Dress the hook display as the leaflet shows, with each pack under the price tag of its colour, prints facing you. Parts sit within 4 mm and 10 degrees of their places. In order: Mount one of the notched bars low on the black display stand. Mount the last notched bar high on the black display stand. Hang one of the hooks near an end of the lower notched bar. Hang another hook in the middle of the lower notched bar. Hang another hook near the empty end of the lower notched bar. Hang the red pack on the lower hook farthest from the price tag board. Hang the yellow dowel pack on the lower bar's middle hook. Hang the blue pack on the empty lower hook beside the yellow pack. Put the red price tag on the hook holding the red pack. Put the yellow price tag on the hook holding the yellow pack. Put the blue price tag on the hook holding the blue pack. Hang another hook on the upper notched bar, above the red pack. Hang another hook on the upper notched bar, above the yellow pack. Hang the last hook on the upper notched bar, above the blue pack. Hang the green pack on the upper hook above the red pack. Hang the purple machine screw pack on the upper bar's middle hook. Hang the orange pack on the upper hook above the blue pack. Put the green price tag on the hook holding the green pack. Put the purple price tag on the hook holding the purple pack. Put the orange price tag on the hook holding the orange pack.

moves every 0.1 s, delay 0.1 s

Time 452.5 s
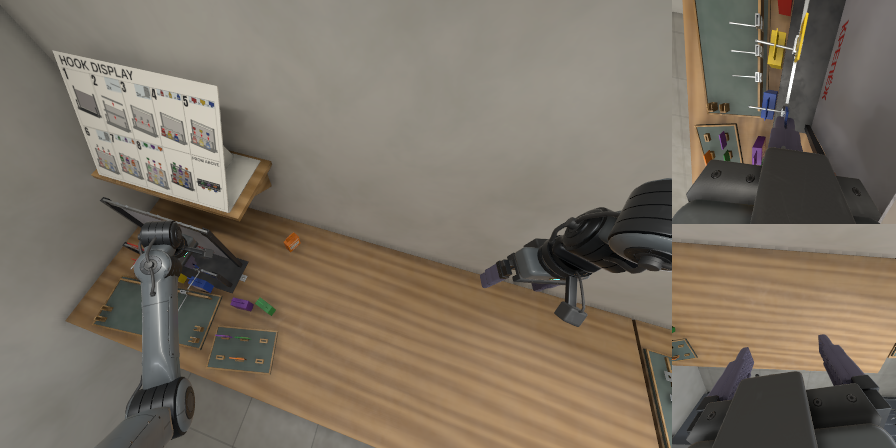C561 R591630290500600500600500493094e627524235 L386689320482598501531505595002e418645233 E504562

hold
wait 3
L500502499
L499504499
L499505498501499499500
L500505499
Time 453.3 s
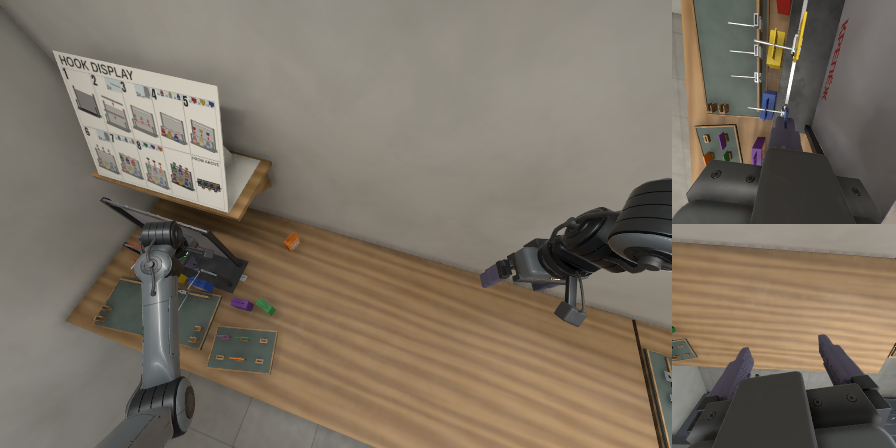C561 R591630290500600500600500493094e627524235 L386690320482598501531505595002e418645232 E504562

L501506500
L500506500
L499506500
L500505500
L500503500
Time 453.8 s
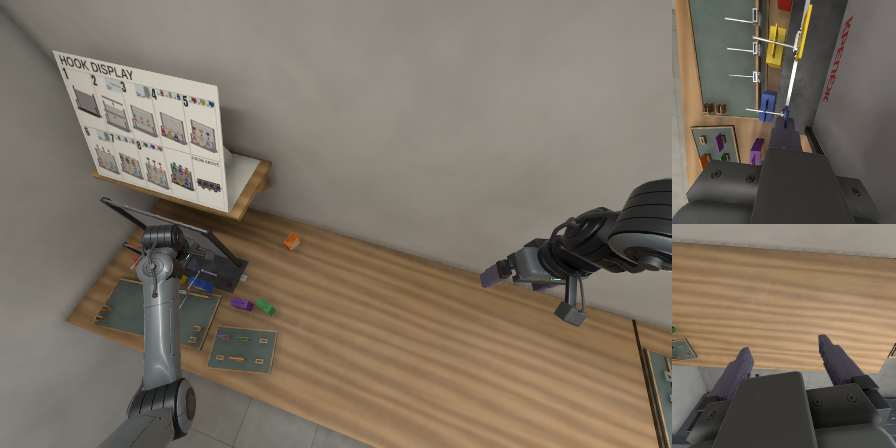C561 R591630290500600500600500493094e627524235 L386693320483599502530504595002e418645232 E504562

hold
hold
L500501500500500500510
L500501500500500500508
hold
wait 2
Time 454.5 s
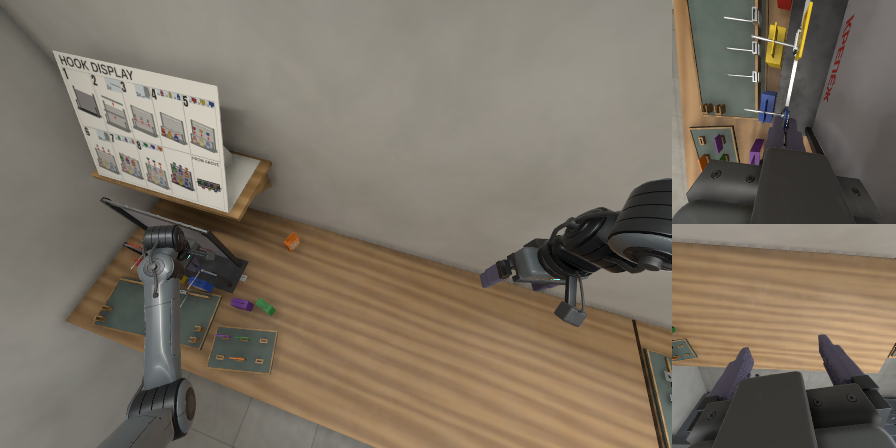C561 R591630290500600500600500493094e627524235 L386693320483599502530504595011e418645232 E504562

hold
hold
L501500502
L501500503
L501500503
hold
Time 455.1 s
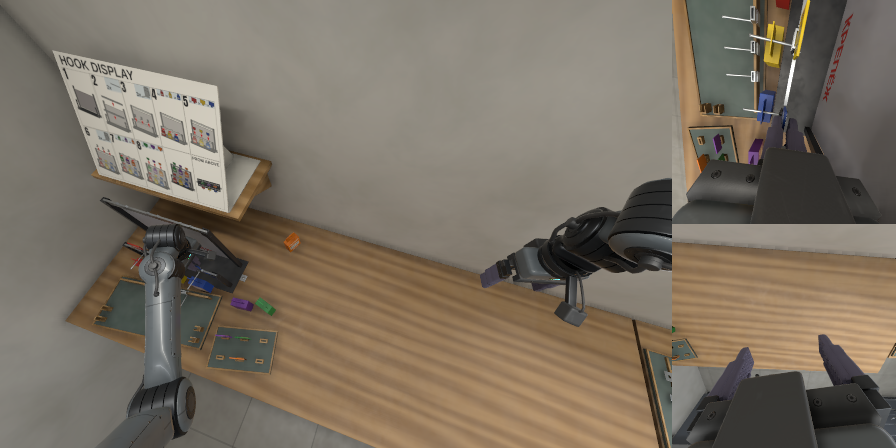C561 R591630290500600500600500493094e627524235 L386693321483599502530504595009e418645233 E504562

L500500500
hold
L499500499
hold
L500500499
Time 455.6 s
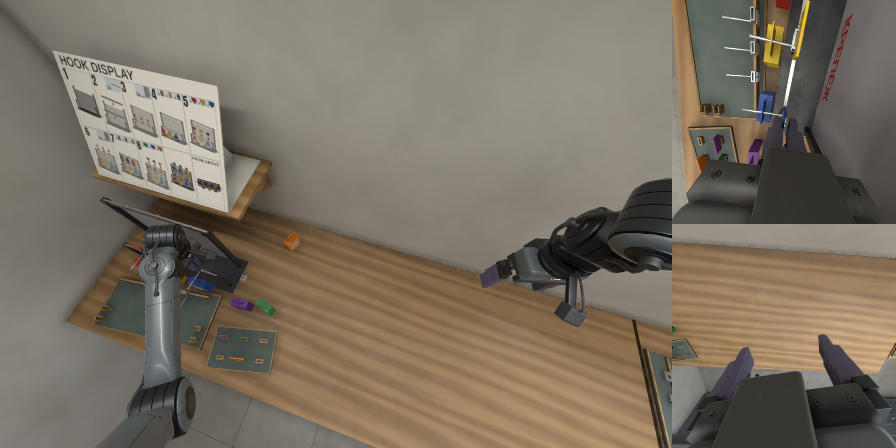C561 R591630290500600500600500493094e627524235 L386693321483599502530504595009e418645232 E504562

hold
hold
hold
L500486500500500500508
L498474499500500500511
L485474496501500500500
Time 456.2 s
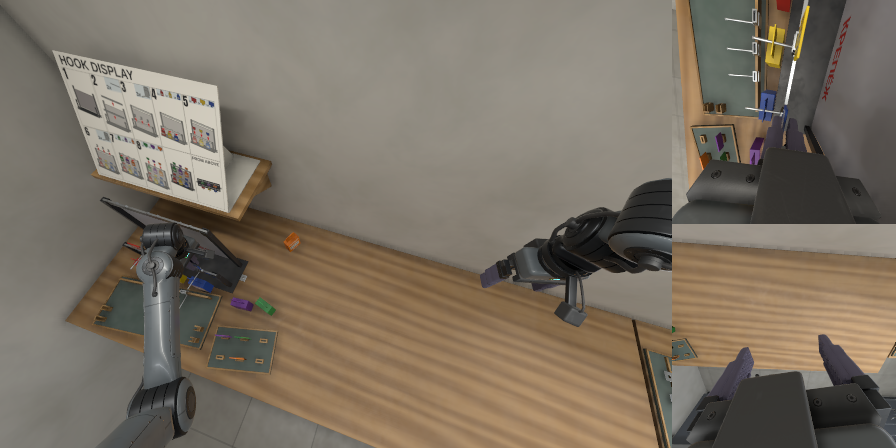C561 R591630290500600500600500493094e627524235 L385688320483599502530503595009e418645233 E504562

L471482491
L456495488501499500500
L448507488502499500500
L445518489503498499500
L448526490503497498500
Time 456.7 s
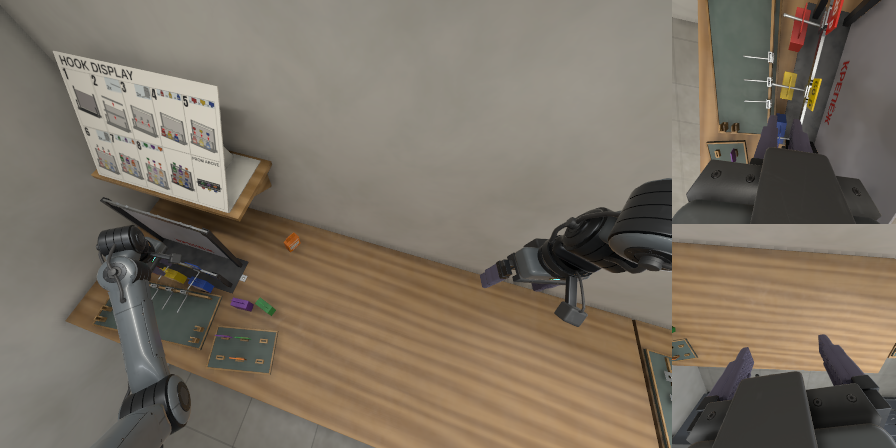C561 R591630290500600500600500493094e627524235 L362687315484599505529500596020e414644233 E504562

L452533492502497498500
L456538493502496498500e478490509
L465544495503495497500
L474546497503496497500
L487538499502497498500
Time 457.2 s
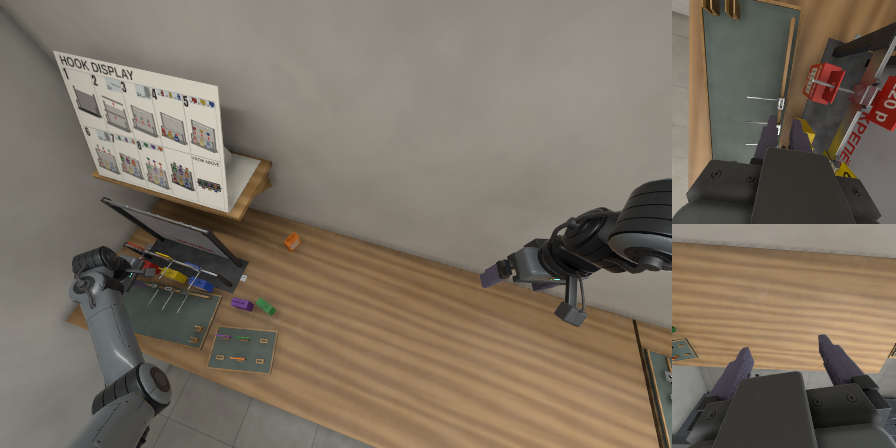C561 R591630290500600500600500493094e627524235 L341709311489599508521494598020e404639239 E504562

L495526500
L499515500
L500507500
hold
hold
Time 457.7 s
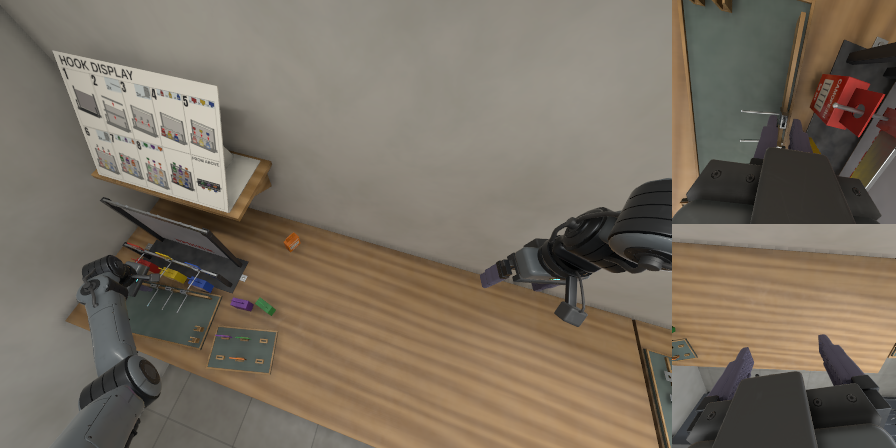C561 R591630290500600500600500493094e627524235 L339716311490599509520493598020e402637241 E504562

hold
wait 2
L501508500
L501515500
L501518500
L500516501
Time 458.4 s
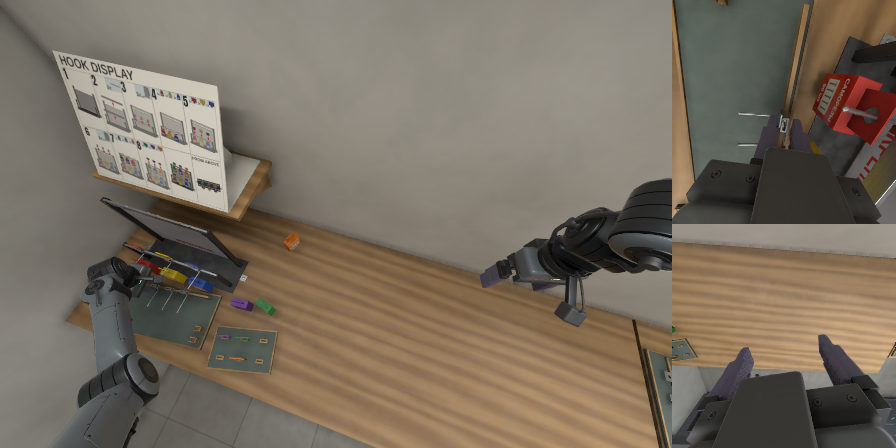C561 R591630290500600500600500493094e627524235 L340722311490599509520493598020e401636243 E504562

L499510501
hold
hold
L501500499500501500480
hold
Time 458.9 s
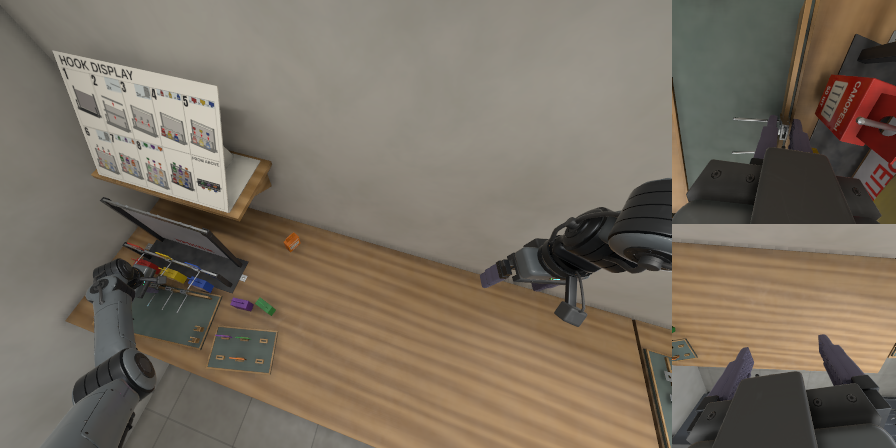C561 R591630290500600500600500493094e627524235 L340724311490599509521493598020e400635244 E504562

hold
hold
hold
hold
hold
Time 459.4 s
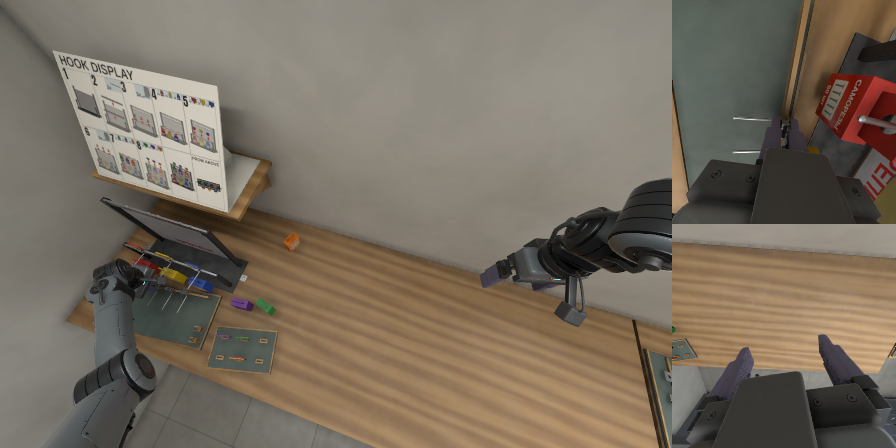C561 R591630290500600500600500493094e627524235 L340724311490599509521493598012e400635244 E504562

hold
L500492500
L500484500
L500478501
L499473501
L498465506498501501500
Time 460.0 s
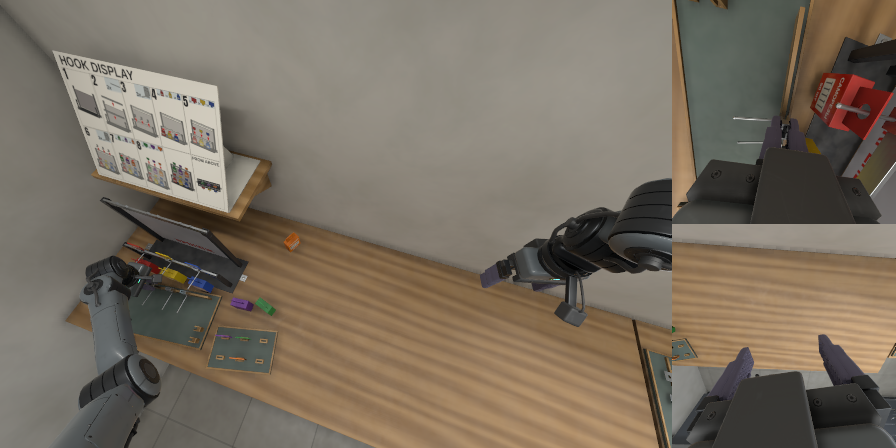C561 R591630290500600500600500493094e627524235 L339713312489599509521494598012e402637241 E504562

L497458512495502501500
L496451520494503502500
L495447524494503502500
L496447527494503501500
L497448529495503501500
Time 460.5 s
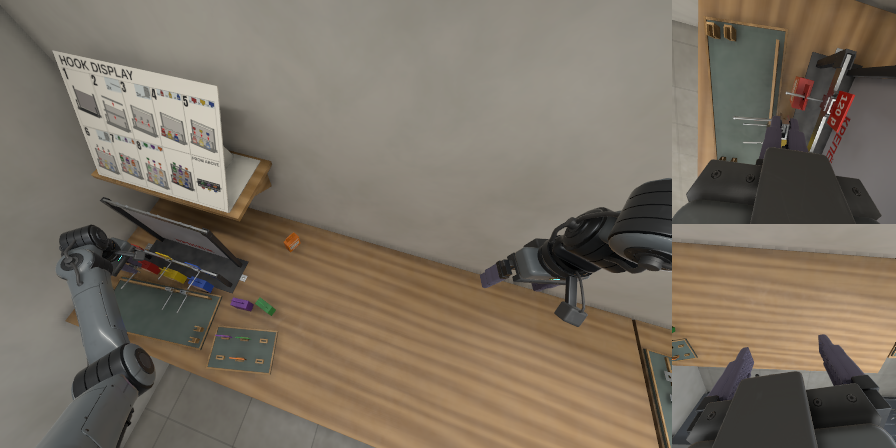C561 R591630290500600500600500493094e627524235 L338689322487599500526504597012e398631249 E504562

L497449531497502501500
L498450532498502500500
L499451535499502500500
L501453538500502500500
L503457540502501499500
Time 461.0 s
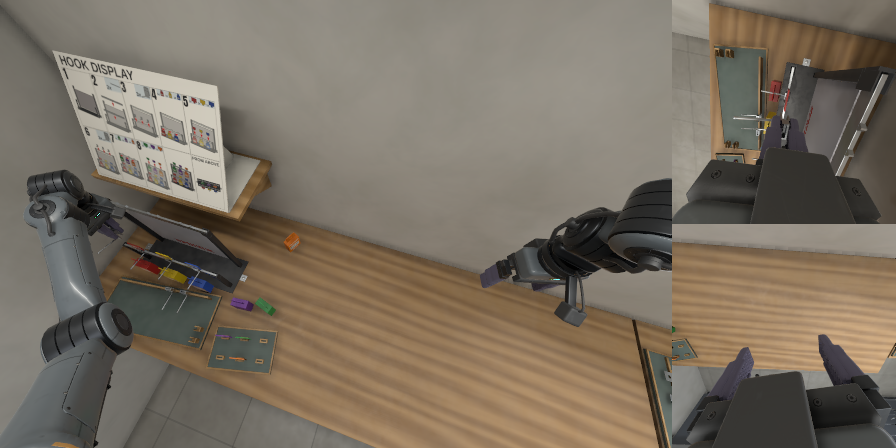C561 R591630290500600500600500493094e627524235 L337662341486599497530507595012e393614266 E504562

L504463540505501498500
L505477534505501498500
L505491524504501499500
L503499512
L501502505
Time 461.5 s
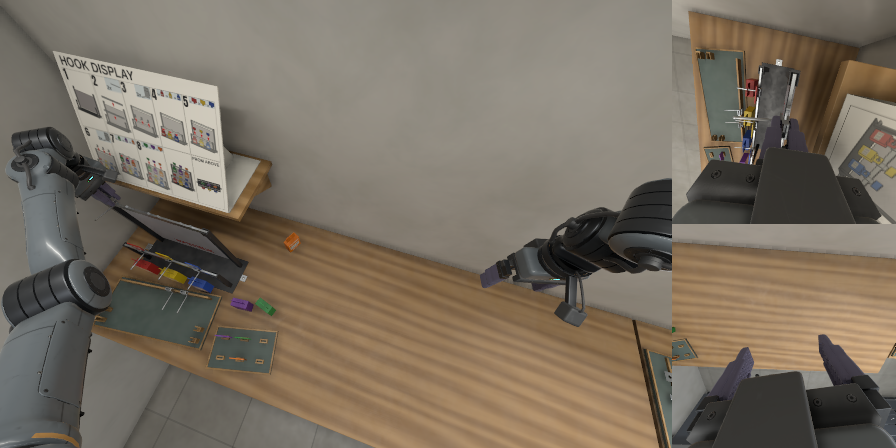C561 R591630290500600500600500493094e627524235 L339651356488599504531500595012e392598276 E504562

hold
hold
hold
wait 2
L501502500
L501504499501499499500
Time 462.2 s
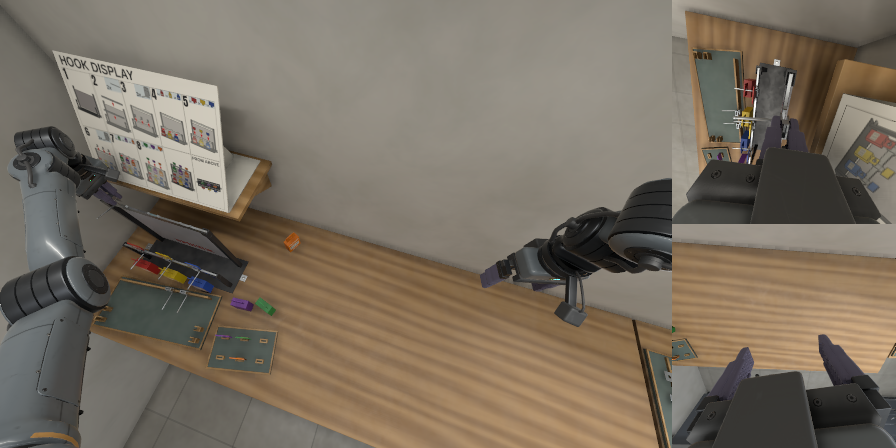C561 R591630290500600500600500493094e627524235 L339651356488599504531500595012e392598277 E504562

L500505499
L500505500
L500505500
L500506500
L500506500
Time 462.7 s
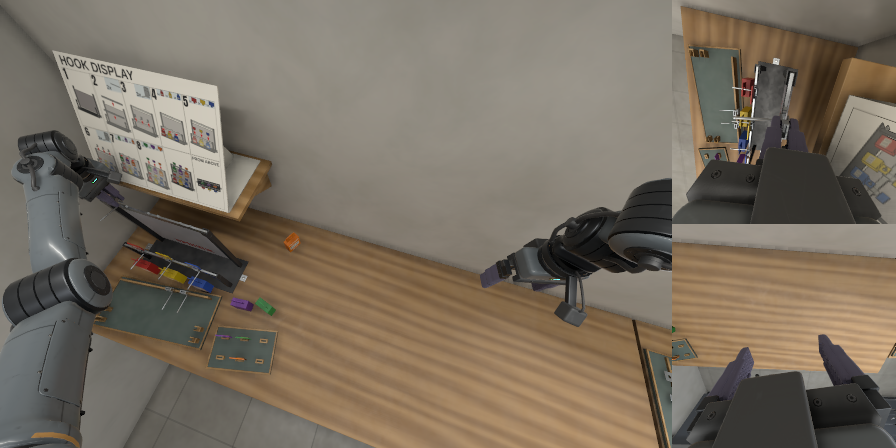C561 R591630290500600500600500493094e627524235 L339654356489599505530499595012e392599276 E504562

L500505500501500500500
L500505500502500500500
L500506499
L500506500502500499500
L500505500502500499500
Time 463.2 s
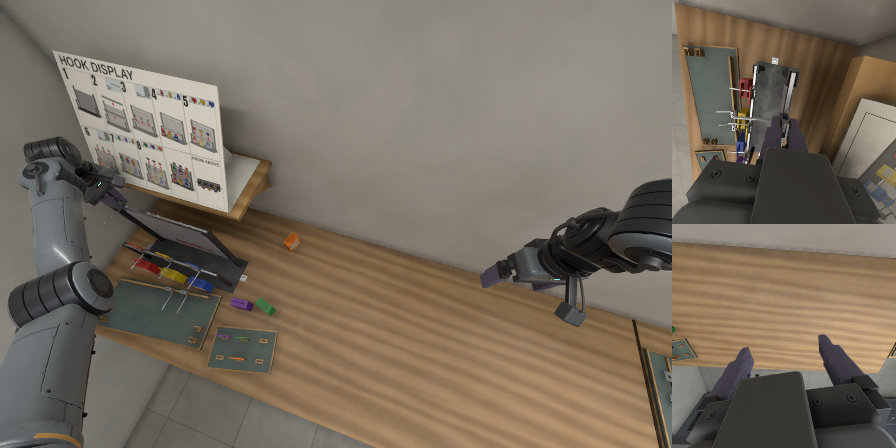C561 R591630290500600500600500493094e627524235 L339658356490599507530496595012e393601275 E504562

L500506500502500499500
L500505500502500500500
L500503500
L500502500501500500500
hold
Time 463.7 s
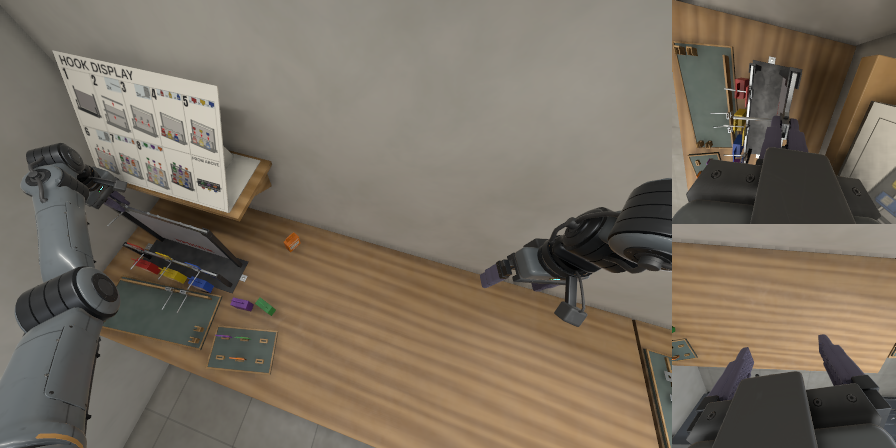C561 R591630290500600500600500493094e627524235 L339660356490599510530494595012e393603274 E504562

hold
L500501500500500500510
L500501500500500500508
hold
hold
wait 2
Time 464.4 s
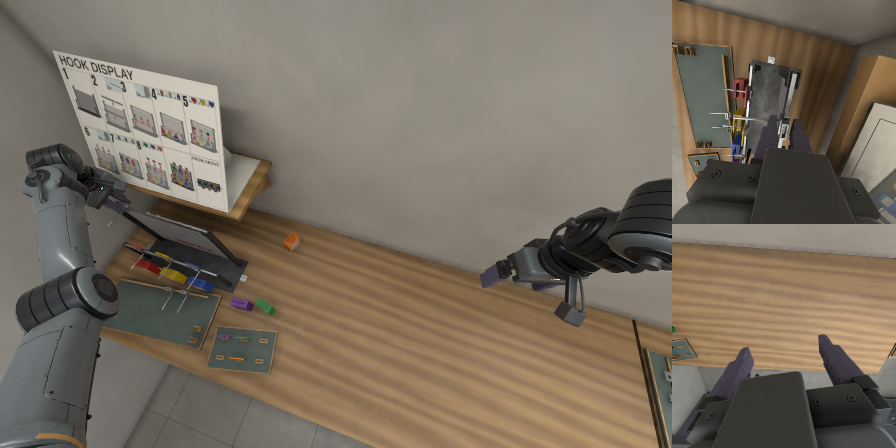C561 R591630290500600500600500493094e627524235 L339660356490599510530493595020e393603274 E504562

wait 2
L500486500
L501473498500500499500
L504473486501501495500
L507483470501501491500
L506504459501500489500
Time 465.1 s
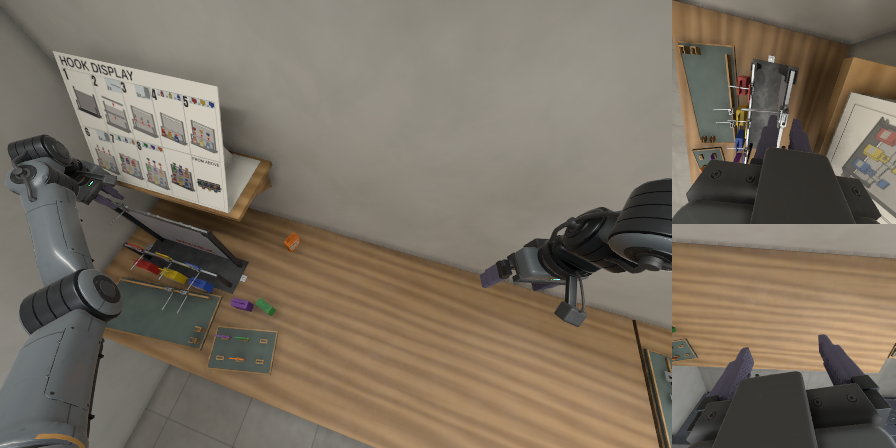C561 R591630290500600500600500493094e627524235 L341650352495599511531491595020e395610271 E504562

L504523457500500489500
L503538458499500490500
L502545463498499491500
L501550467497498493500
L501551470497498495500
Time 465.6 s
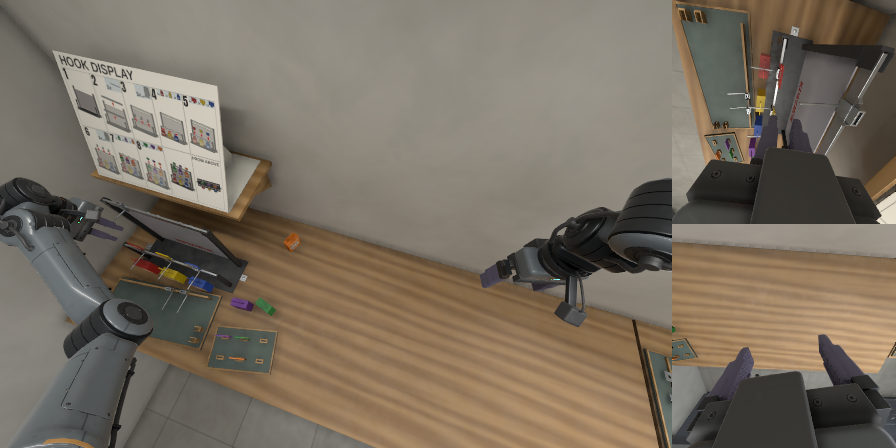C561 R591630290500600500600500493094e627524235 L342667330513599511527486595020e400623262 E504562

L502552472497498496500
L503553474497498496500
L504554476496498497500
L506553477496498497500e493506486
L511551479497498497500e494504488
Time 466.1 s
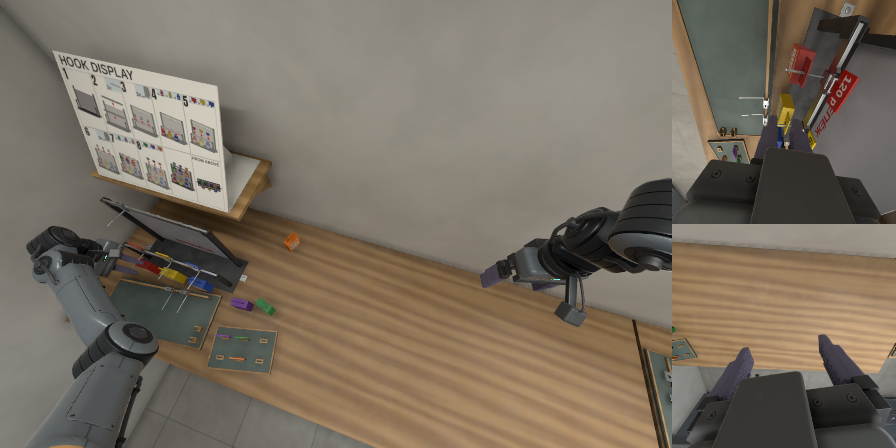C561 R591630290500600500600500493094e627524235 L344696316521598505523490597020e399629254 E504562

L514547482497498497500e497503492
L513536489498499498500
L510522495499499499500
L506510497
L503504499
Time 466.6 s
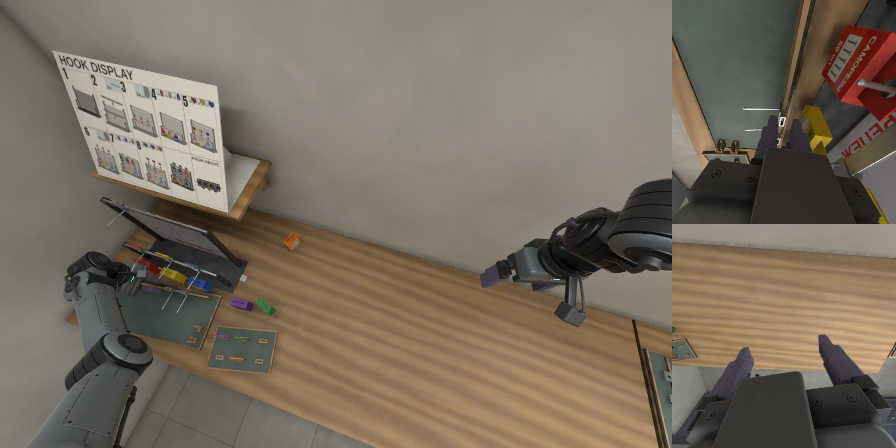C561 R591630290500600500600500493094e627524235 L350716309525597502520493598020e399630251 E504562

L501501500
hold
L500500500500500499500
hold
hold
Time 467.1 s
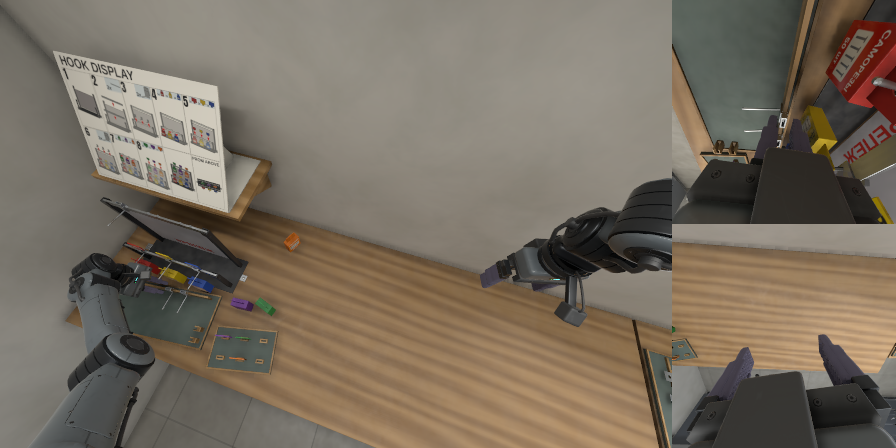C561 R591630290500600500600500493094e627524235 L351716309526597502520493598020e398630251 E504562

hold
L501508500500500501500
L501516500
L500519500
L499516501
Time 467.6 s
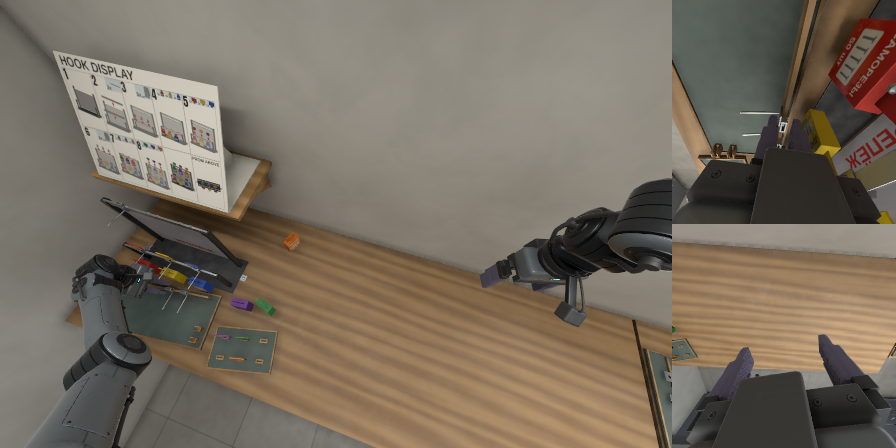C561 R591630290500600500600500493094e627524235 L351721309525597502520493598020e395627253 E504562

L499509501
hold
L501501500
L501501500500500500480
hold
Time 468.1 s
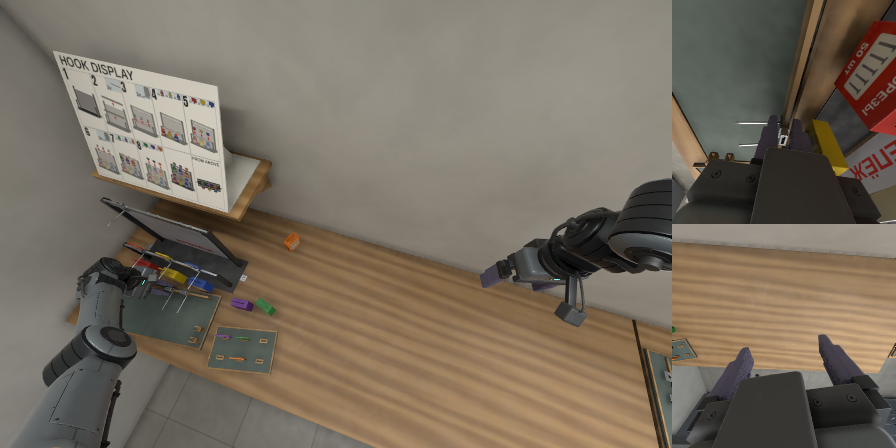C561 R591630290500600500600500493094e627524235 L351724309525597502520493598020e393624254 E504562

hold
hold
hold
hold
L500494500
L500487500
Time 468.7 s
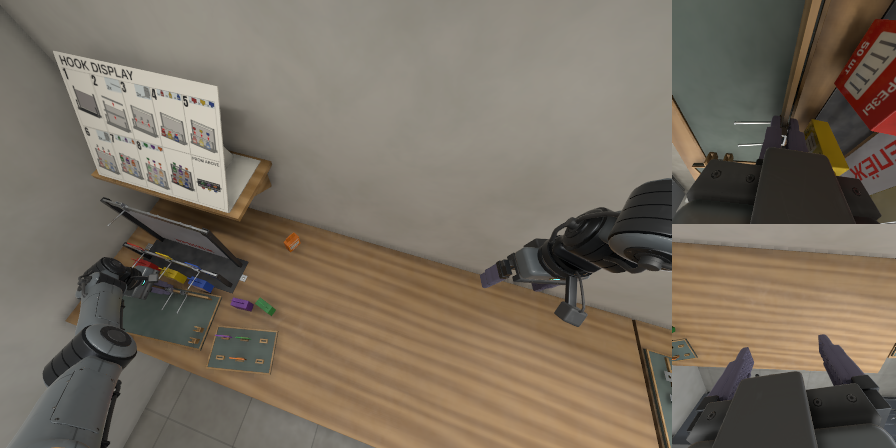C561 R591630290500600500600500493094e627524235 L351724309525597502520493598012e394626253 E504562

L500482500
L498478499
L490471493500500502500
L483465489500501505500
L482457499500502508500
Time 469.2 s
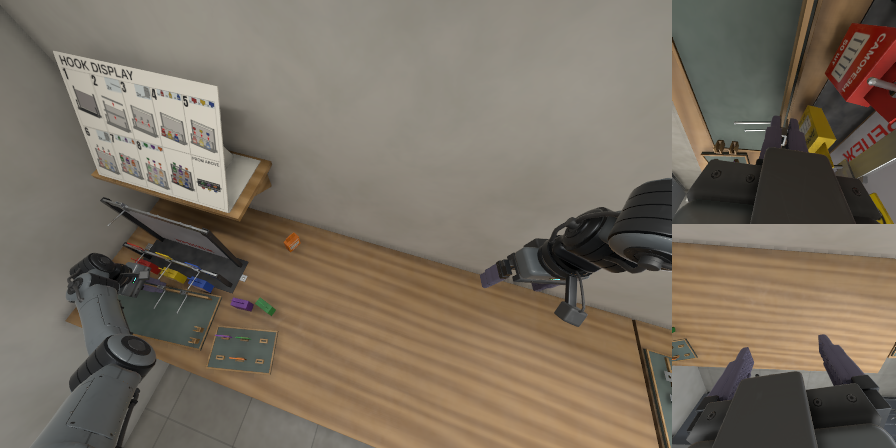C561 R591630290500600500600500493094e627524235 L348711307522597502520493598012e401633248 E504562

L484450515501502510500
L488447528501502509500
L493449533500502508500
L497451537499502506500
L502453538499502503500
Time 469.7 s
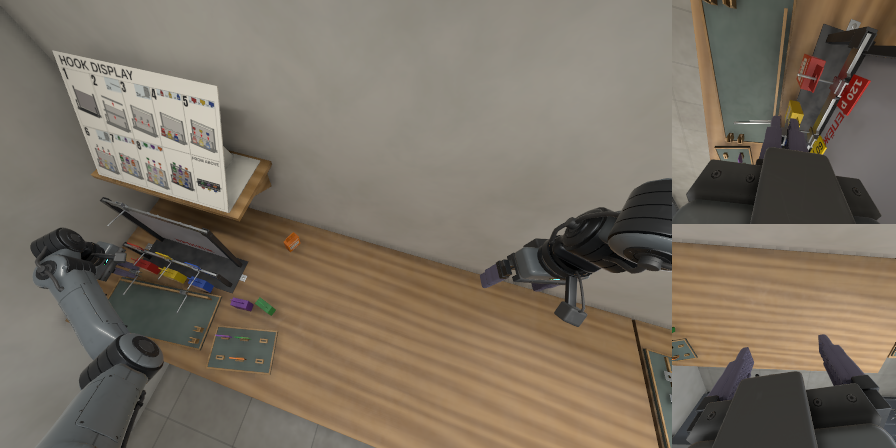C561 R591630290500600500600500493094e627524235 L342684318506600502525497597012e401630254 E504562

L506452538499502501500
L510453537499502499500
L515455537498502496500
L521457536497502493500
L529464532496502490500
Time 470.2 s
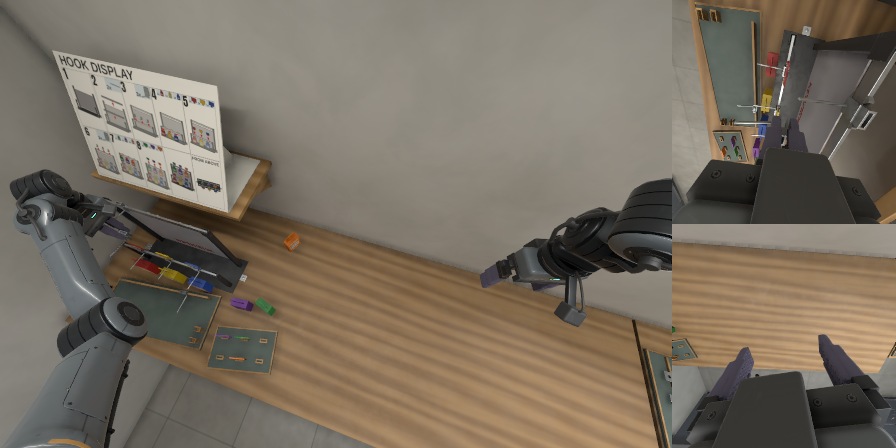C561 R591630290500600500600500493094e627524235 L349657341510600498529499596012e397613270 E504562

L535474526496502489500
L532489516497502491500
L524501506498501495500
L514506501
L506504500500501499500
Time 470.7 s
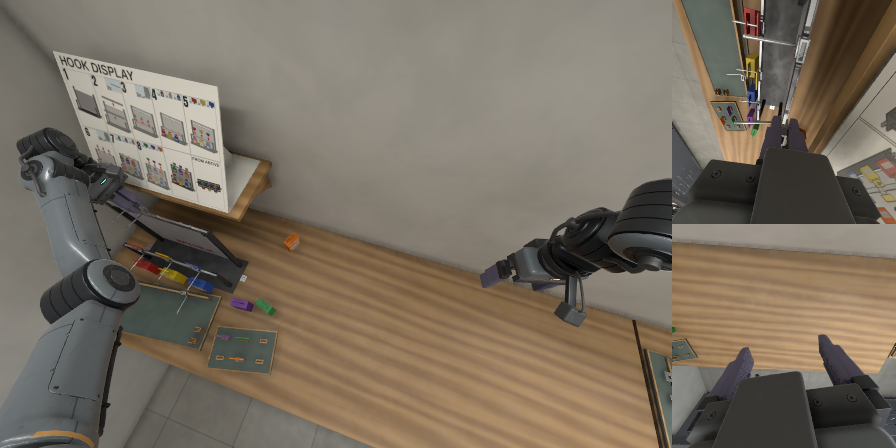C561 R591630290500600500600500493094e627524235 L362651348522597492531500595012e401605278 E504562

L501501500
L500500500500500500500
hold
hold
hold
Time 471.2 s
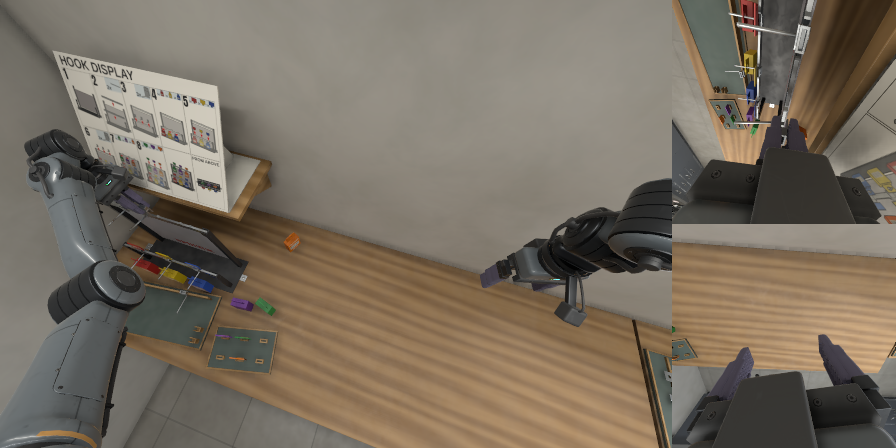C561 R591630290500600500600500493094e627524235 L363652348522597492531500595012e401606278 E504562

L500501500
L500504500
L500506500
L500506500
L500505501
L500505501
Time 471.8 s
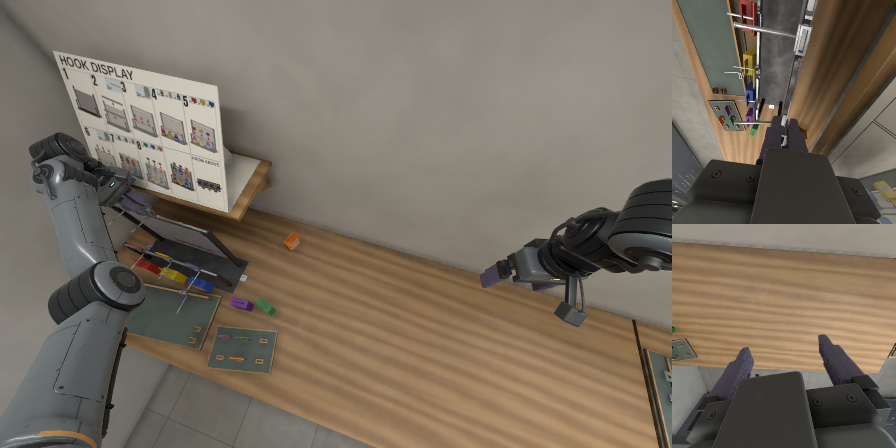C561 R591630290500600500600500493094e627524235 L363655348522597492531500595012e401606277 E504562

L500505500
L500505500501500500500
L500506500
L500506500501500500500
L500505500502500499500
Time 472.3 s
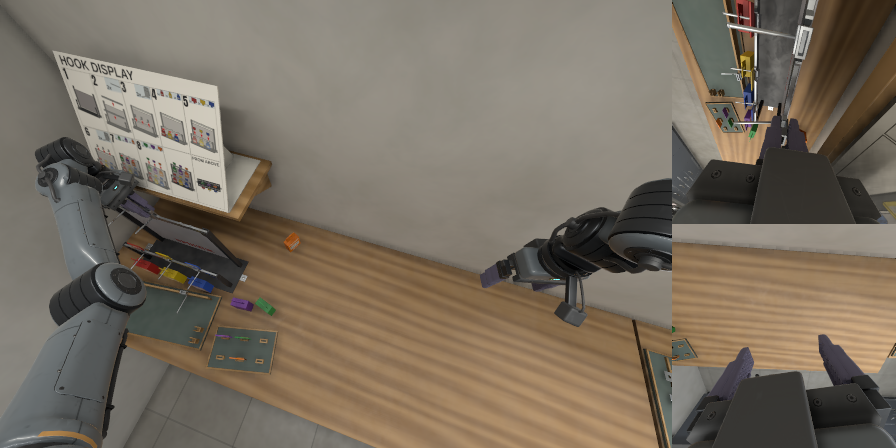C561 R591630290500600500600500493094e627524235 L363657349522597494531499595012e401607277 E504562

L500505499502500499500
L500506499502500499500
L500506500502500499500
hold
hold
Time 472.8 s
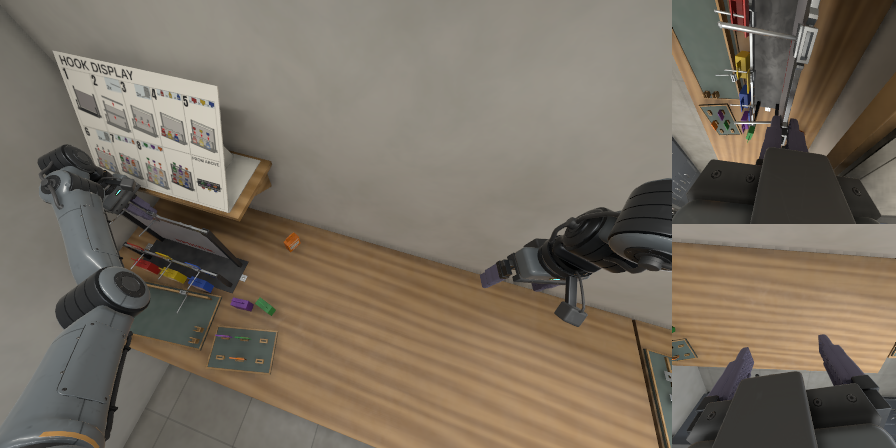C561 R591630290500600500600500493094e627524235 L363660348524597497531495595012e402609276 E504562

hold
L500501500501500500510
L500501500501500500508
hold
hold
hold
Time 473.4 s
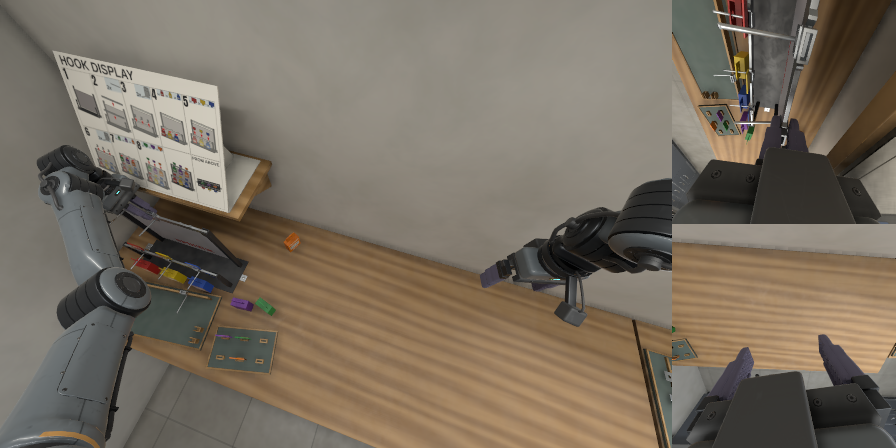C561 R591630290500600500600500493094e627524235 L363660348524597498531494595020e402609276 E504562

hold
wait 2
L500490500
L500481500
L500482500
L500488500
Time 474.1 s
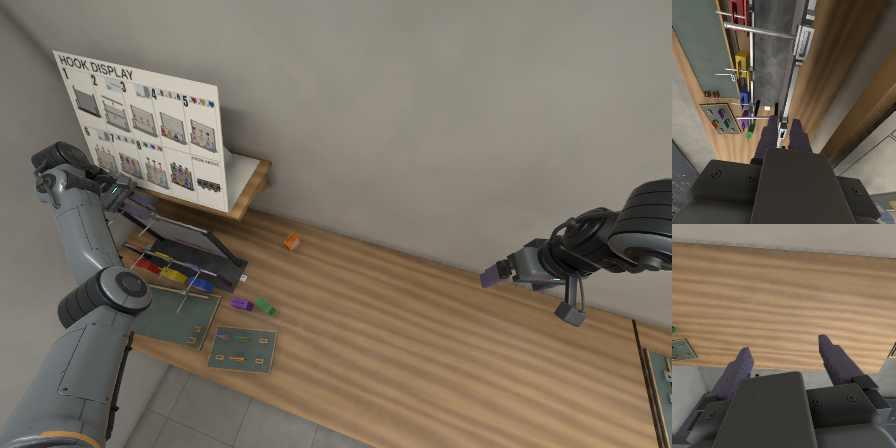C561 R591630290500600500600500493094e627524235 L363655348524597498531494595020e403609276 E504562

L500493500
hold
L500499500
hold
hold
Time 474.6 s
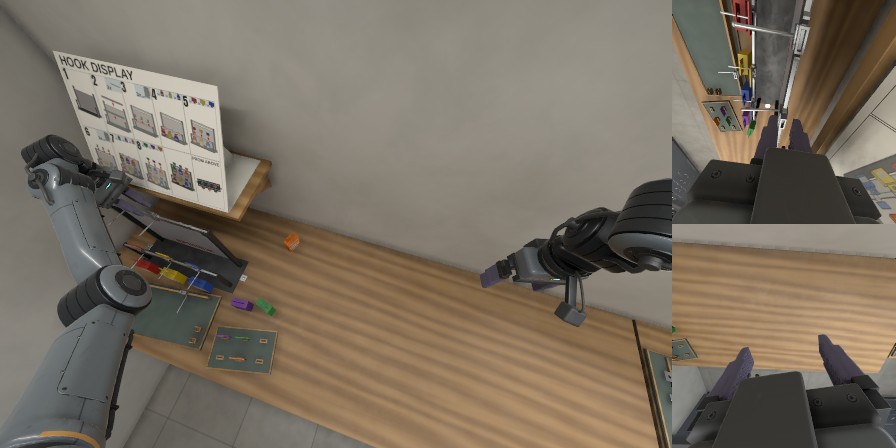C561 R591630290500600500600500493094e627524235 L363652348524597498531494595020e403608277 E504562

hold
R500499500 L500501500
R500496500e500496500 Le499495500
R500491500e500491500 Le498490499
R500487500e500487500 Le498487498
R500485500e500484500 Le499486498
R500483500e500482500 L500501500e498484498
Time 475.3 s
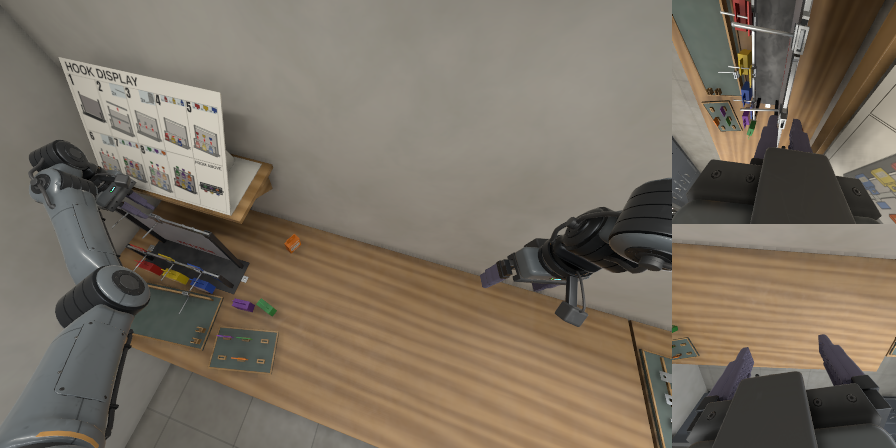C562 R589630286500600500600500494094e626526232 L361660343524597498531494595020e400611271 E504562

R500482500e500482500 Le498483498
R500483500e500483500 Le498484498
R500486500e500486500 L500500500e498486499
R500490500e500489500 Le499489499
R500493500e500493500 L500499500
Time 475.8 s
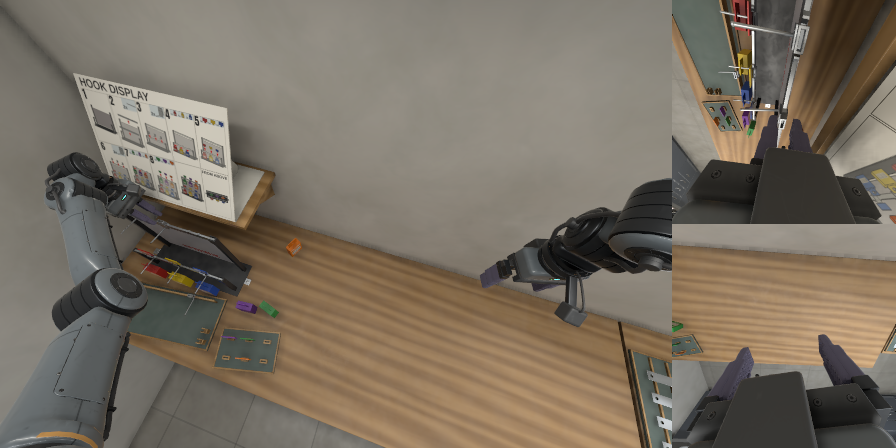C562 R590631290500600500600500493094e627525236 L363668350524597498532494595020e400610277 E504562

hold
hold
L500500500
hold
hold
L503497493503498504497
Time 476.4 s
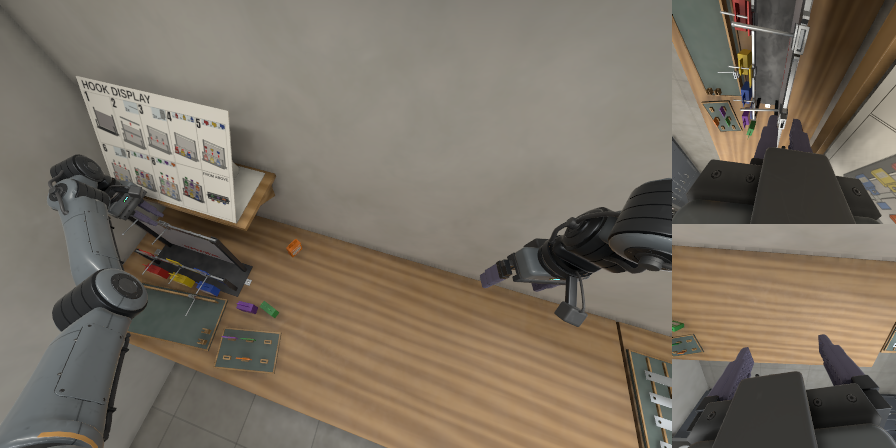C562 R591633286500600500600500493094e627527232 L363670346524597498532494595020e401613272 E504562

L506495485506495508500
L509502474508494509500
L509507467510493510500
L509512461510492511500
L508524458507494510500
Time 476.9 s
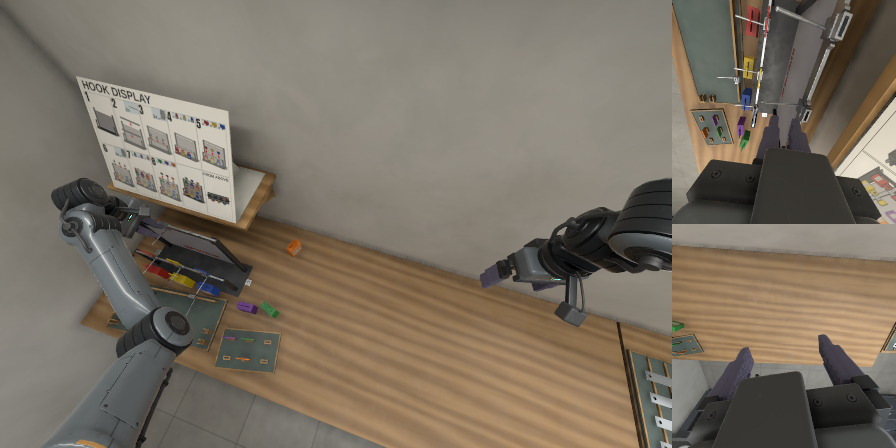C562 R591633286500600500600500493094e627527232 L368673329504599517522483596017e419638254 E504562

L505535458504495508500
L502544461501497506500
L501549465498498505500
L499552470496499504500
L497554474495500503500
